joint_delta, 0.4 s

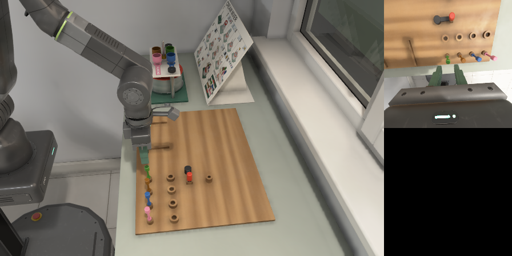R joints 8 32 95 0 52 -8, 491 -126 126, 0 0 -100, 0 -100 0, 30. Torso joints 458. Base. Camera 541 -761 773, 10 74 -66, 99 -12 0

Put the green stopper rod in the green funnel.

R501502501497496501500 B500500500
